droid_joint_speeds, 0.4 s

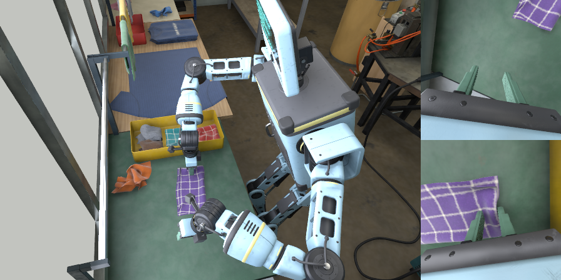R joints 111 17 -116 97 85 -61 85, 449 -50 13, 1 4 -100, -6 -100 -4, 28. L joints 94 68 -73 113 78 -73 -40, 509 322 163, 33 -17 -93, -94 -12 -31, 49. Torso joints 445. Base. Camera 522 714 1086, -14 -65 -75, -98 19 2

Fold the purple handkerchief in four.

[-0.01, -0.04, 0.01, -0.03, 0.00, -0.01, 0.01, 0.82, 0.00, 0.00, 0.00, 0.00, 0.00, 0.00, 0.00, 0.55, 0.000, 0.000, 0.000, 0.000]
